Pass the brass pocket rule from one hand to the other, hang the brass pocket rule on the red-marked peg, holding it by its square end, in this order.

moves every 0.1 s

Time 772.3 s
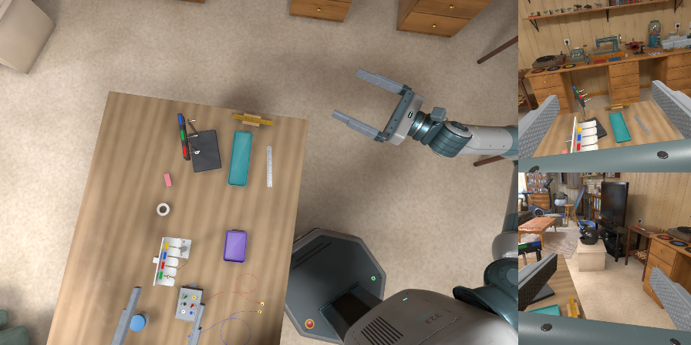C581 R555681333415514550552510585128e693699297 L453662213523514596597498477128e455731121

R501499499500500500460 L501499499
R498501500501499501460
R493504502502498502460
R484510505503496504500
R474516509505494507460
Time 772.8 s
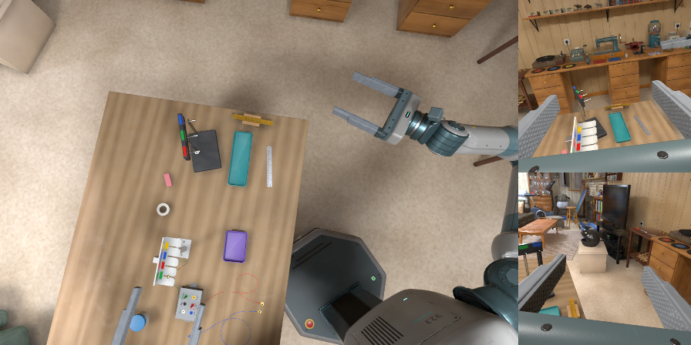C581 R553682334414512549550509586089e692701296 L453662213523514596597498477128e455731121

R463523512507491510460
R456529514509489512464
R455535513508488509500
R458538510506489504500
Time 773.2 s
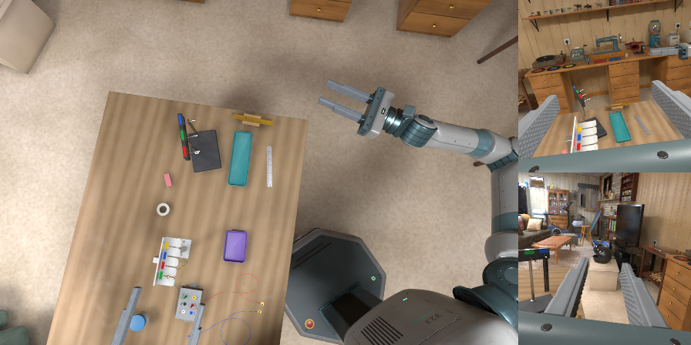C581 R540690338408499540540507591044e683713296 L453662213523514596597498477128e455731121

R465540505503490496500
R472541501500492489500
R479543498497493483500
R484544497496494478500e489451529
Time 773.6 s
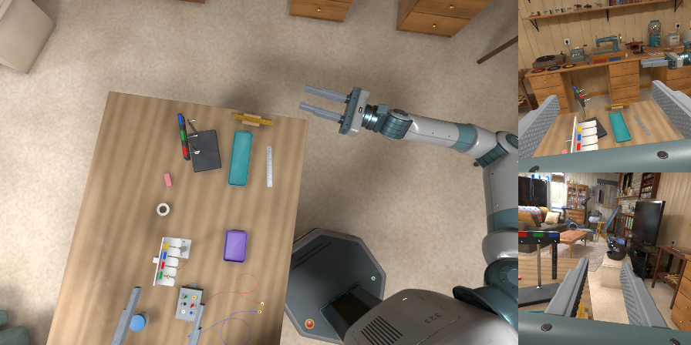C581 R530703339405505531531503595044e677710301 L453662213523514596597498477128e455731121

R487545496495495476500e486448529
R489546495494495475500e481448528
R489546495494495475500
R490545495494495475500
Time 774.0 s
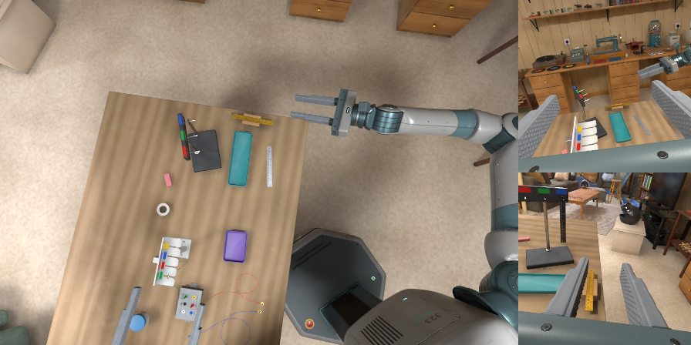C581 R525718338408530524526501597044e672695309 L453662213523514596597498477128e455731121

R489546495495495476500
R488546495495495477500
R486546496496496481500
R485544498497497486500
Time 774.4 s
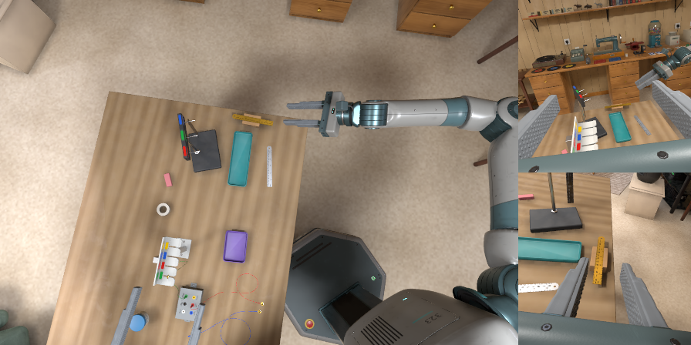C581 R521733336417552518521500598044e661685315 L453662213523514596597498477128e455731121

R486539500498498491500
R488530501
R492519501
hold
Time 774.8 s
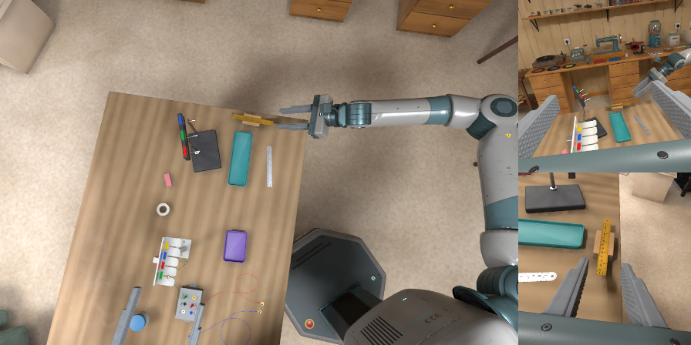C581 R517744337421559515519500598044e653686317 L453663213523514596597498477128e455731121

hold
hold
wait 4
R502498499
hold
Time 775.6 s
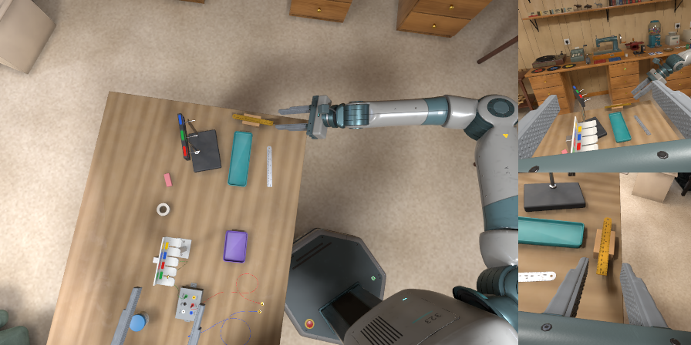C581 R516745337421559515519500598044e652687317 L453663213523514596597498477128e456731121

hold
hold
R499500499500500500488
R493505501
R484511502
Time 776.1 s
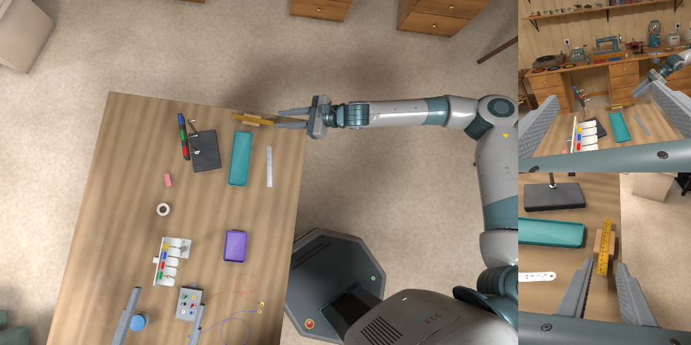C581 R515745337421559515519500598032e651687317 L453662213523514596597498477128e455731121

R472520505
R464526506
R465527507e456509502
R471523505e461499503
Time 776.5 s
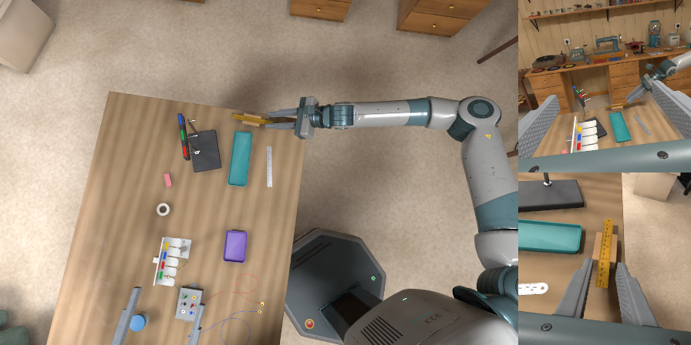C581 R506752338421559515519500598032e641690317 L453663213523514596597498477128e455731121

R481514504e471494503
R490508502e482494502
R496503501e489496501
hold
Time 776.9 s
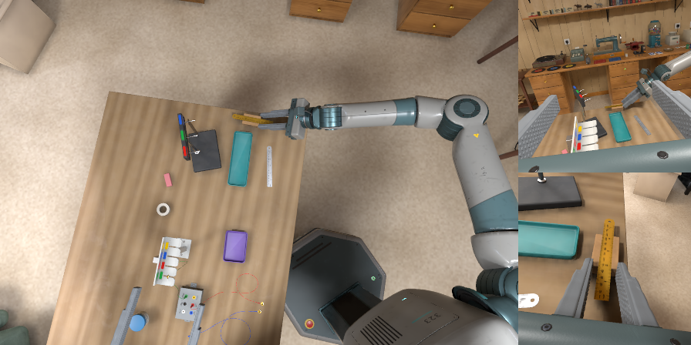C581 R501756339421559515519500598032e634689318 L453662213523514596597498477128e455731121

hold
R501499499500500500468
hold
hold
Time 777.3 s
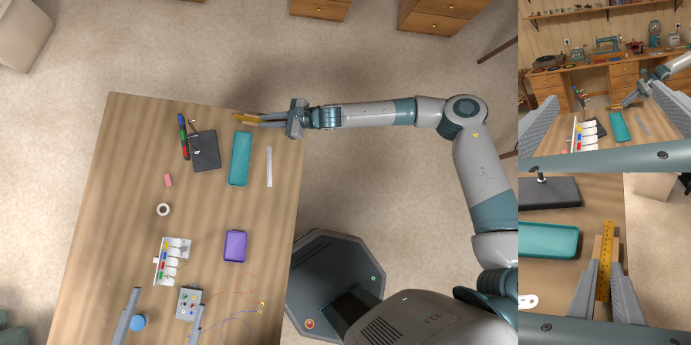C581 R501756339421559515519500598017e634688318 L453663213523514596597498477128e456731121

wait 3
R501495500 L503496499500501500460
R501490500 L504493498499501499460
R501480498 L507486496498503497460
R502469496499500500500 L510480493497504495500
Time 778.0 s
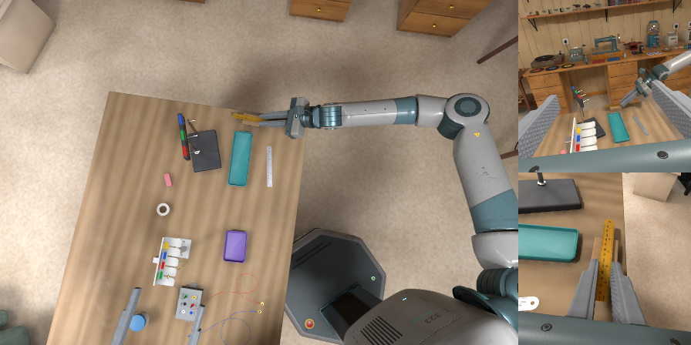C581 R501754340421559515519500598017e634687318 L453661212525514596597496476114e454729120

R503457490497500501500 L514471491496506494460
R505447484494499502500 L517464488495507492465
R507442473491498504500 L519459488494508491500
R508439466488496505500 L522457487493509490500
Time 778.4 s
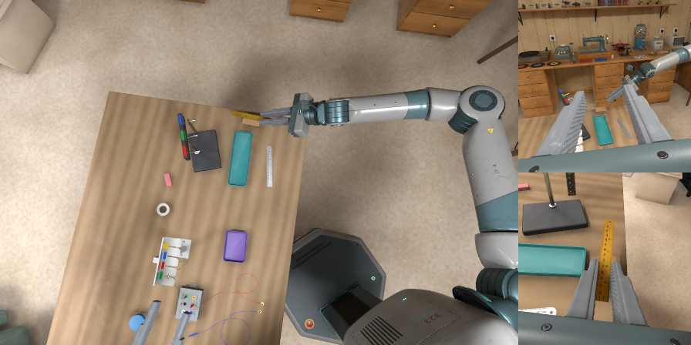C581 R502740336420559512519505598017e638678320 L458651209532517593594487469052e448718117

R509438460486496506500 L523456489493509489500
R510438458485495506500 L524457490493510489500
R510438456485496506500 L524459492492510488500
R510437456485495507500 L525461494492511488500
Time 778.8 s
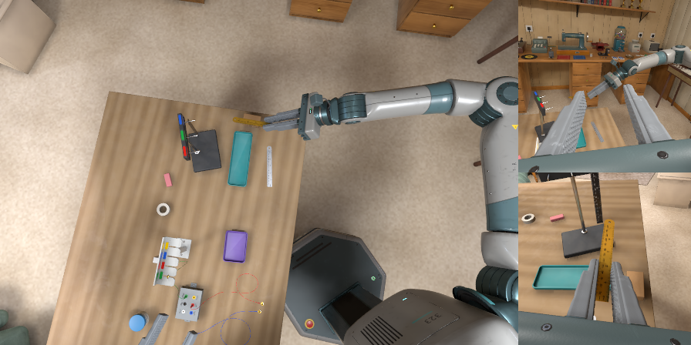C581 R504721323416555500514521597017e645668320 L465638206544519588588474461052e441702113

R510437456485496507500 L525464497492511487500
R510437456485495507500 L526467500492511487500
R511436456485496507500 L525470503492510487500
R510436456485495507500 L525473505492510488500
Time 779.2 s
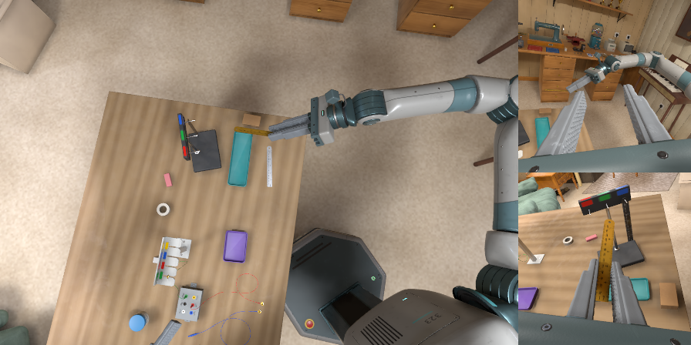C581 R507701310413548489508537593017e651662319 L472628206557520580578458454052e437687110

R511436456484496506500 L525477508493510488500
R511437456484495506500e512489497 L525480510493510487500
R511437456485496506500e511489497 L525484513493510487500
R511437457485495507500e509488497 L524488516492511487500e490487524
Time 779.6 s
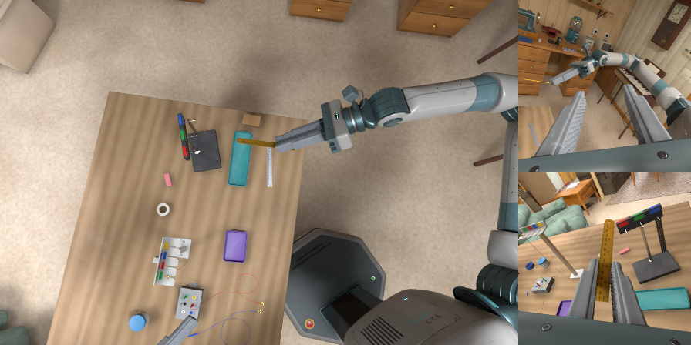C581 R511681297411540478502552585017e656658318 L480621210568518571566444450052e436675108

R511437457485496507500 L525492519492511487500e487499539
R511436458485496507500 L525494522492511487500e487506547
R511436457485496507500 L526498525492511488500e488511551
R511436457485495507500 L526501528492511488500
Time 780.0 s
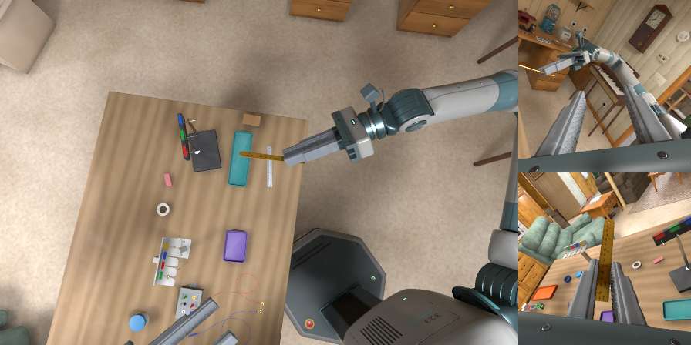C581 R514662284410530468495565576017e658653317 L487619216578513561551431449052e432675121

R512437457485495507500 L527505530492510488500
R512436457485495507500e500487498 L526508532492510488500
R512435458485496507500 L526510533492510488500
R511436458485496507500 L526511533493509489500
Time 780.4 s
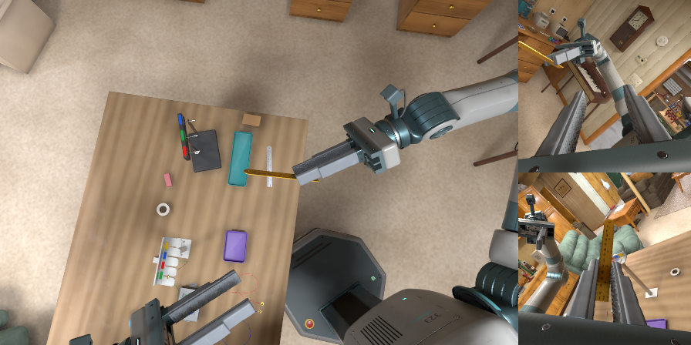C581 R518642271410518460487576563017e659648317 L494622227586507550536421450052e429680136

R510440458486496506500 L526511531494508491500
R507448459487496506500 L525509527495506493500
R503460462489497505500e493474496 L523506521497504495500
R499472467492498504500 L520503515498502496500
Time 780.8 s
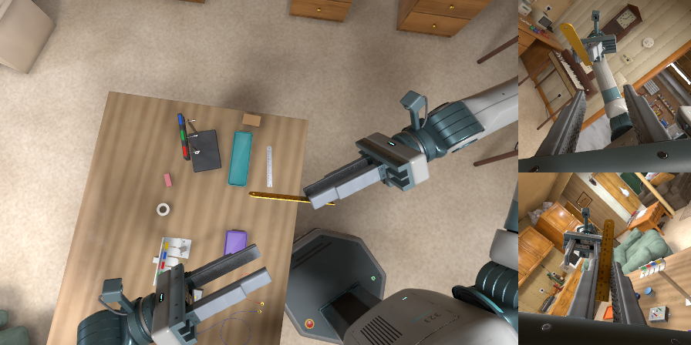C581 R520625259411506455480584551017e658641315 L501625236590502543524415452052e429684149

R497485474 L515501509499501498500
R496493482498499501500 L511500504
R497498489 L506500502
hold
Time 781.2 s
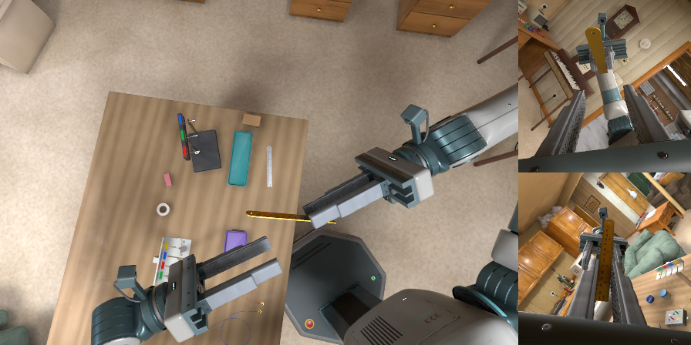C581 R519622252411503454478585547017e657633314 L505625238591500542522415453052e430685152

hold
hold
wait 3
L502499499
R501500498 L503498498
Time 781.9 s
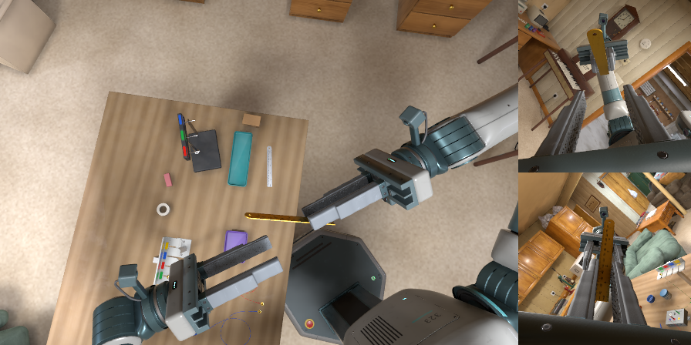C581 R518622252411503454478585547017e656632314 L505626239591501542522415453052e430685152

hold
hold
hold
hold
L507499502
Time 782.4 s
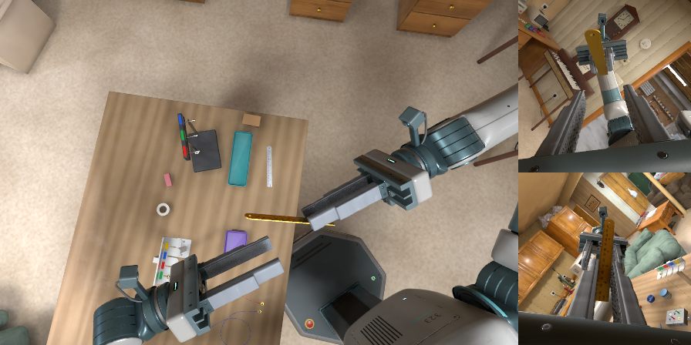C581 R518622251411503454478585547017e656632313 L506625238591501542522415453052e430685152

L515500506
L529500512
L541500517
L549500520
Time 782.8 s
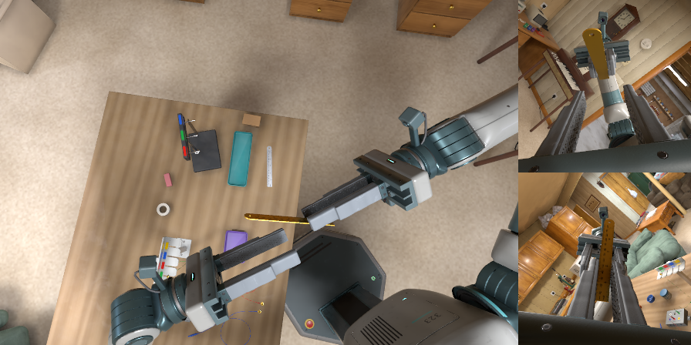C581 R518622251411503454478585547017e656632313 L514625243591501542522414453052e430684157

L550500520
L545499518
L537499514
L527499510
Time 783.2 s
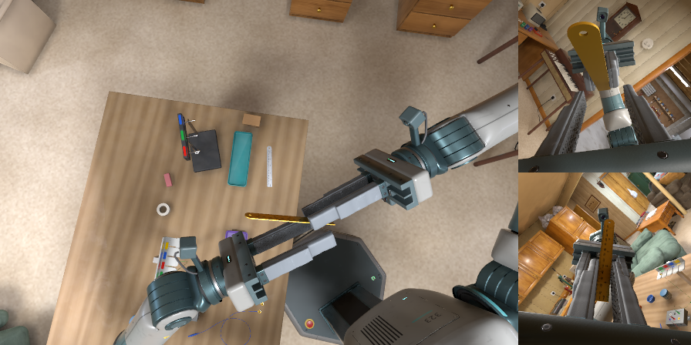C581 R518622252411503454478585547017e656632313 L527626249591501541522414453052e431681167

L518499506
L510499503
hold
hold
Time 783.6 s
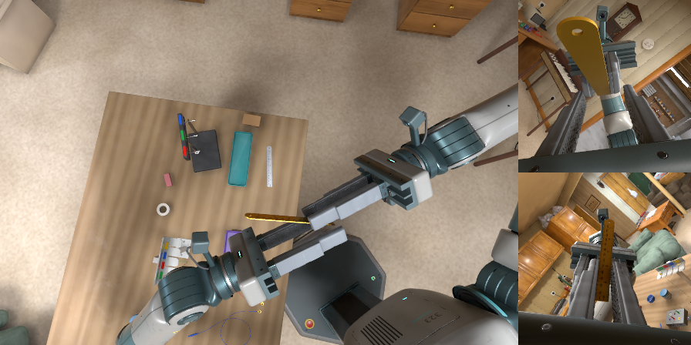C581 R518622251411503454478585547017e656632313 L531626250591501542522415453052e431680170

L502499499500500500460
L501499499500500500460
L501499499500500500468
hold
hold
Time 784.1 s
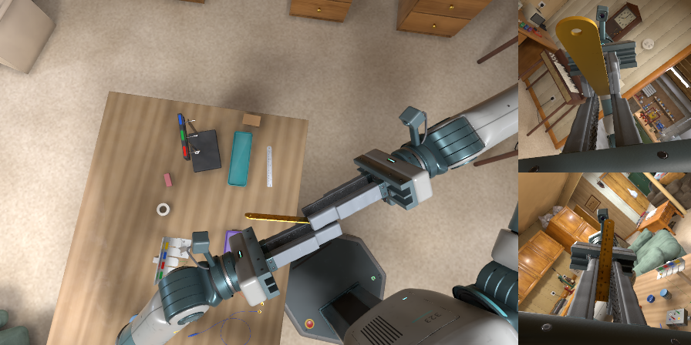C581 R518622251411503454478585547017e656632313 L531626250591501542522414453017e431680170

hold
R501499498500500500529
hold
hold
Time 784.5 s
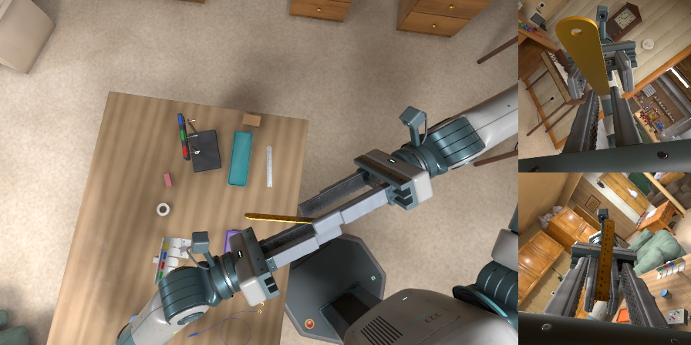C581 R518622251411503454478585547046e656632313 L531626250591501542522414453017e431680170

hold
R504499500
R509499503
R518498509 L501500499500499500500
R530497516e524538504 L501502498499498500500
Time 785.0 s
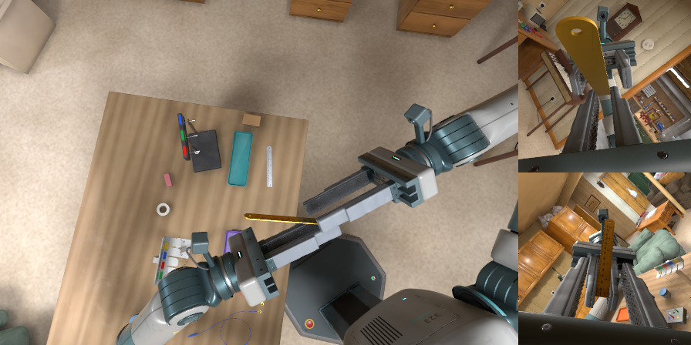C581 R521622253411503454478585547046e658635314 L530626250591500542522414453017e431680170

R543496524e534548501 L500505500498496502500
R553495529e543552497 L498508504496493503500
R557495531e545551493 L497511511493489505500
R556494530 L496512520490484507500
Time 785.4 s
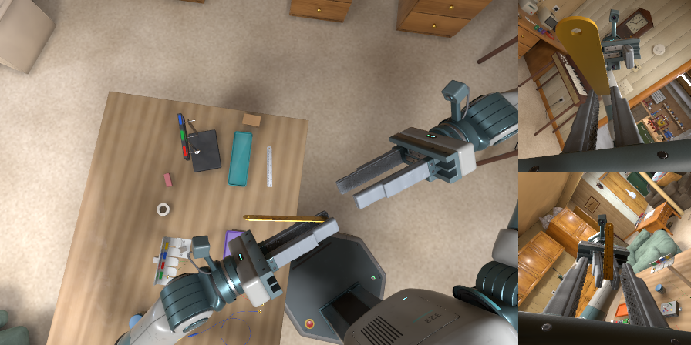C581 R537620263411503454479585547046e671649313 L530628252587505549528413460017e430677166

R547495525 L496513526488481508500
R536496518e523528492 L495514529487480509500
R523498511e511521496 L493515530487479509500
L491516530487478510500
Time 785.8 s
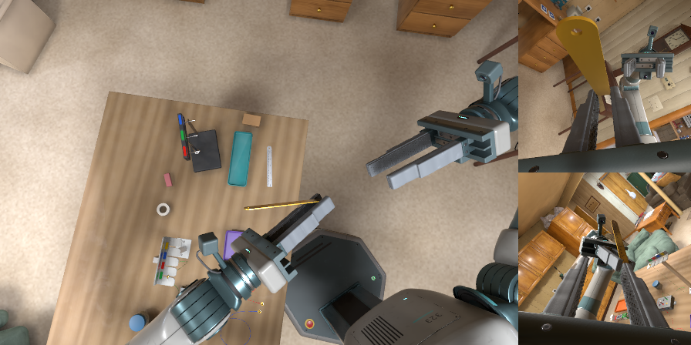C581 R548619269411503454478585547046e680658310 L528633262574521564542412480017e429662163

L489517529487478510500
L488519528487478510500
L487521527487478509500
L486523526487478509500
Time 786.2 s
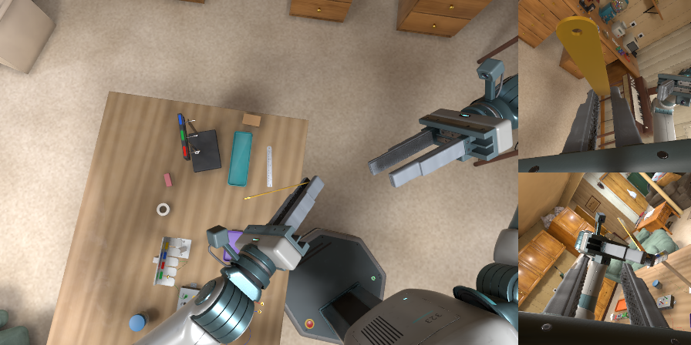C581 R548619270411503454478585547046e681660310 L524640271555537575553415503017e430648166

L486524525487478509500
L485524525487478510500
L484525524487478510500
L483527523487478510500
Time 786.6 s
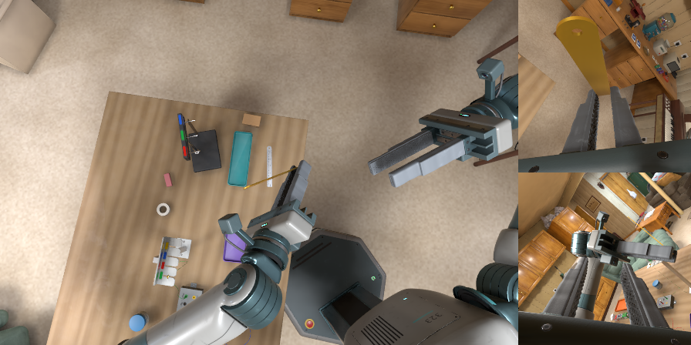C581 R548619270411503454478585547046e680660310 L520648279533553578557423528017e434639174

L481530521487479510500
L480532519487479510500
L479533518487479509500
L479533517487479509500e522481535
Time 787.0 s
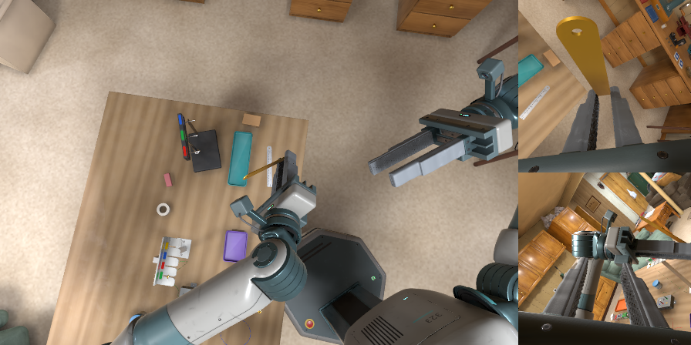C581 R548619270411503454478585547046e680660310 L513658285510566574555434551017e439632185

L478534517487478509500e524482536
L477535516487478510500
L476537515487479510500
L475539513487479510500
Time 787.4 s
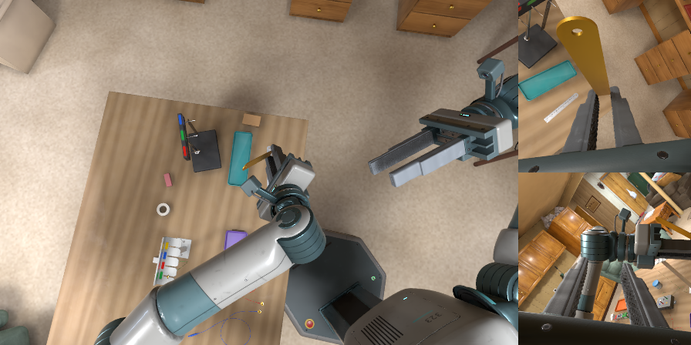C581 R548619270411503454478585547046e680660310 L506670291487576564546448572017e446627196

L474541513487479510500
L473542511487479510500
L473543511487479509500e527504538
L473543510488479509500
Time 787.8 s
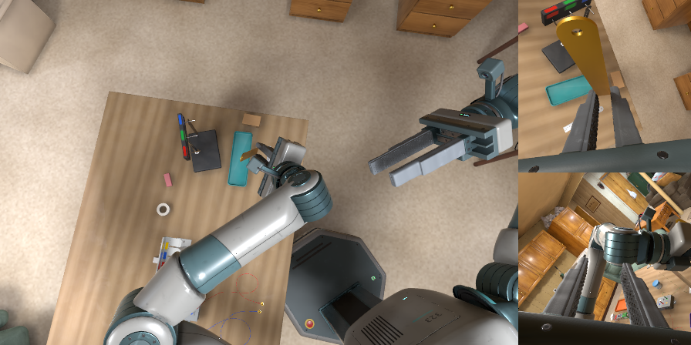C581 R548619270411503454478585547046e680660310 L498683295467582546532464587017e454627208

L472544509488479509500
L472545508487479510500
L470547508487479510500
L470549507487479510500
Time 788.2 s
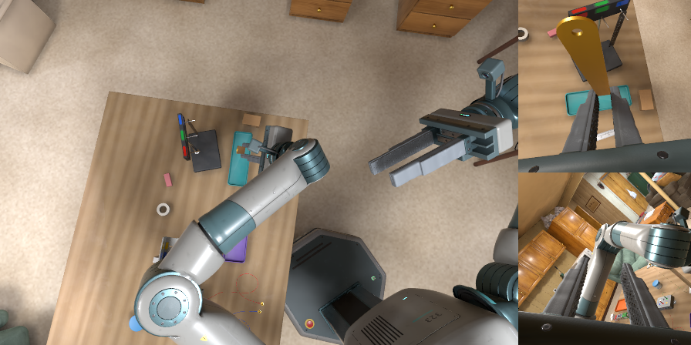C581 R548619270411503454478585547046e680660310 L489698298450583525513479597017e462631219

L469551506488480509500
L469552505488480509500
L467551504488481509500
L465548503489483508500
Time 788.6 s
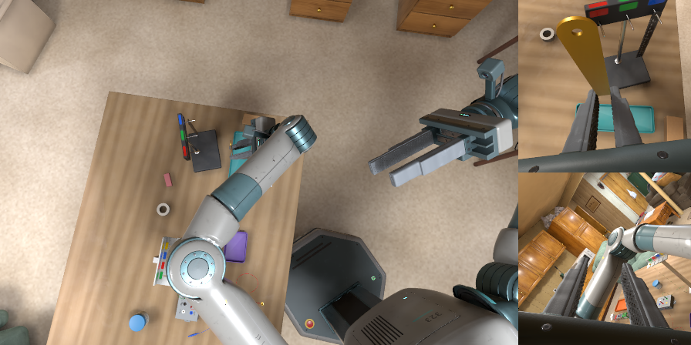C581 R548619270411503454478585547046e680660310 L479714300440580501493494600017e470642230

L464543501492486507500
L464537498495491504500
L468528496497495503500
L473520495
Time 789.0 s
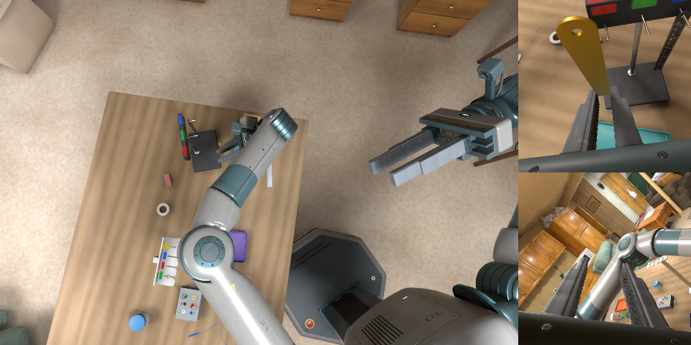C581 R548619270411503454478585547046e680660310 L468726300437577489483500598017e473651234

L482511496
L490506497
hold
hold
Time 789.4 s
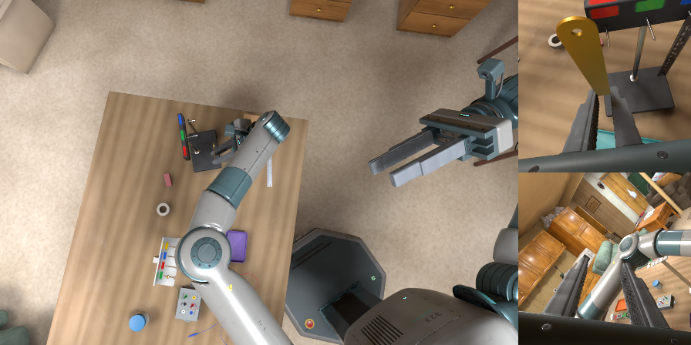C581 R548619270411503454478585547046e680660310 L464728300437576488482500598017e471653233

hold
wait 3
R498498498 L499498498
hold
hold
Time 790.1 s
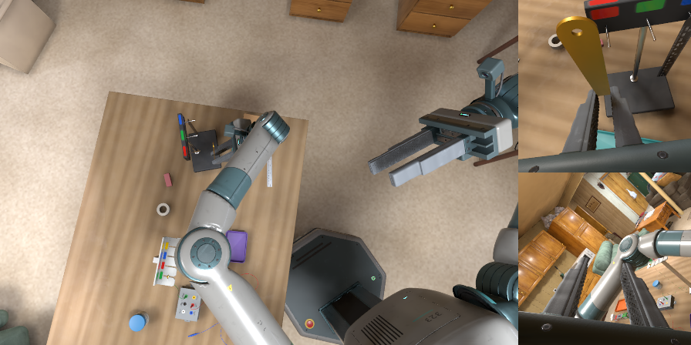C581 R548619270411503454478585547046e680660311 L464728299437576489482500598017e471653233

hold
hold
L497503498501500499500
L494508498501500498500
L488517496501500496500
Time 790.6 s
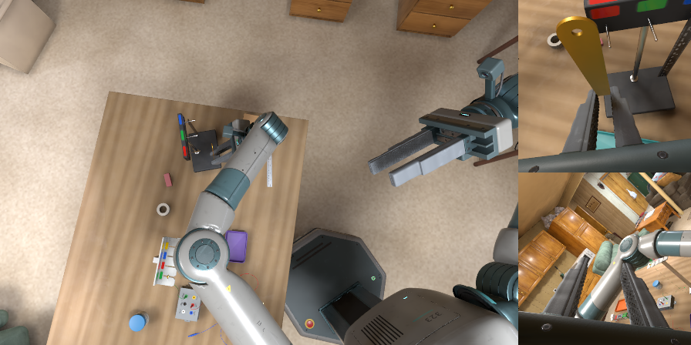C581 R548619270411503454478585547046e680660311 L463730299437577489482500598017e470653233

L484524496501500495500
L483526495501500495500
L485523496501500495500e491512494
L490516496
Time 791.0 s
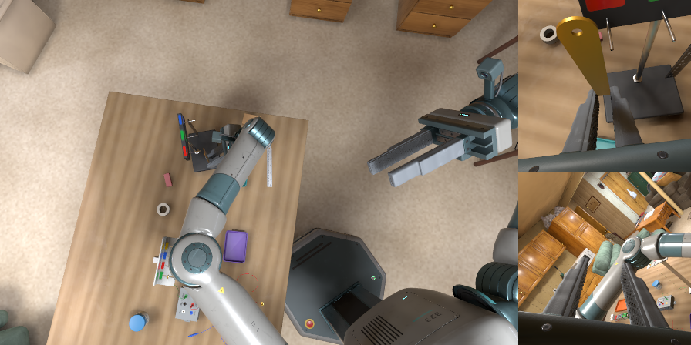C581 R548619270411503454478585547046e680660311 L458738298442580489482500598017e466658230

L494508498
L498503498
hold
hold
hold
